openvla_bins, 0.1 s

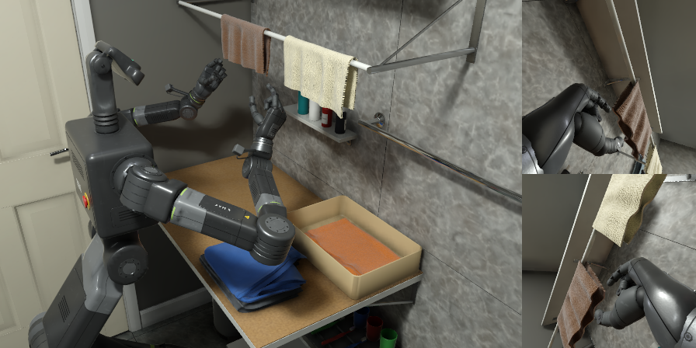R 1 -234 1467, -30 -86 42, 77 -48 -43, 31, tips 15 14 125, 15 77 125, 6 43 74, -10 40 67, -21 39 60. L -151 -354 1705, 45 -5 -89, -38 89 -24, 32, tips 15 -13 124, 15 -76 126, 6 -43 74, -10 -40 66, -21 -39 60. Base. Camera 1806, -1 -89 -46

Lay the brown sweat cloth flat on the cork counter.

128 123 128 128 124 131 69 128 126 128 128 126 128 128 128 128 128 128 128 128 128 128 128 124 125 126 129 131 60 128 128 128 129 133 127 128 128 127 128 128 127 128 128 127 128 128 128
